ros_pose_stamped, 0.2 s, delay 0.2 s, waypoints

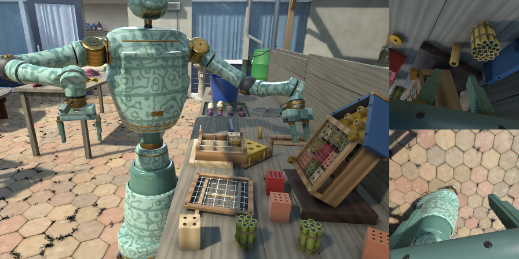R 346 -330 164, 0 0 -100, -20 -98 0, 110. L 587 464 132, 45 -7 -89, 14 99 -1, 44. Base. Camera 1301 -296 514, -87 37 -34, 39 92 1
right_pose: {position: {x: 0.3461, y: -0.3304, z: 0.1638}, orientation: {x: 0.995, y: -0.103, z: -0.001, w: 0.002}}
right_gripper: {position: 0.1100}
left_pose: {position: {x: 0.5868, y: 0.4638, z: 0.1319}, orientation: {x: 0.067, y: 0.970, z: -0.019, w: 0.231}}
left_gripper: {position: 0.0441}
base: {forward: 0.0000, left: 0.0000, turn_left: 0.000}

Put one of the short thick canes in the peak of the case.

right_pose: {position: {x: 0.3461, y: -0.3303, z: 0.1638}, orientation: {x: 0.995, y: -0.104, z: 0.003, w: -0.003}}
left_pose: {position: {x: 0.5988, y: 0.4610, z: 0.1140}, orientation: {x: 0.068, y: 0.972, z: -0.017, w: 0.225}}
base: {forward: 0.0000, left: 0.0002, turn_left: -0.001}
